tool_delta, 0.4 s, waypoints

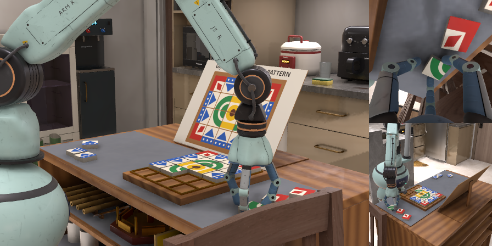R 136 391 1003, -1 100 0, 67 1 -75, 51, tips 0 -30 147, 31 17 147, -31 17 147. Base. Camera 418, 0 21 98, 100 0 0

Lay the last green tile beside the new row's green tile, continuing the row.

R500491473502499489479t500507498i489495497m510495497
